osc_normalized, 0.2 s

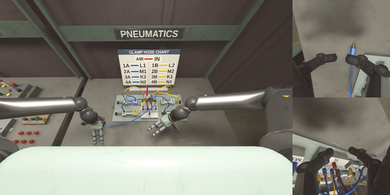R 346 -97 109, 0 41 -91, -67 68 30, 30, tips 0 -25 145, 23 101 131, 0 23 146, -23 102 129. L 324 324 78, -5 1 -100, 100 2 -5, 15, tips 0 17 129, 23 -103 129, 0 -16 130, -23 -102 129. Base. Head 0 57. Camera 126 0 817, 54 0 -84, 0 -100 0

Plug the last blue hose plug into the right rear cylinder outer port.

[-0.106, 0.004, 0.037, 0.049, 0.200, -0.329, 0.53, 0.000, 0.000, 0.000, 0.000, 0.000, 0.000, 0.000, 0.000, 0.000, 0.000, 0.000, 0.000, 0.127, -0.101, -0.073, -0.001, 0.025, -0.014, 0.76, 0.000, 0.000, 0.000, 0.000, 0.000, 0.000, 0.000, 0.000, 0.000, 0.000, 0.000, 0.000, 0.001, 0.000, 0.001, 0.000, 0.000]
